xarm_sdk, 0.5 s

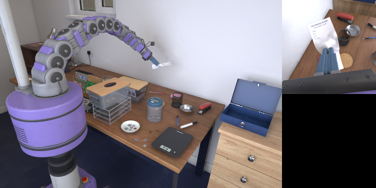R 791 -165 307, 38 -63 -68, -86 -50 -1, 2. Base. Camera -432 -863 746, 74 51 -45, 57 -82 1
arm.set_servo_cartesian([790.6, -165.2, 307.3, -179.0, -46.9, -60.4])
arm.set_gripper_position(16)
base.move(0.0, 0.0, 0.0)

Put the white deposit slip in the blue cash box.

arm.set_servo_cartesian([791.2, -165.6, 306.8, -179.1, -46.9, -60.4])
arm.set_gripper_position(45)
base.move(-12.1, -158.3, -0.1)
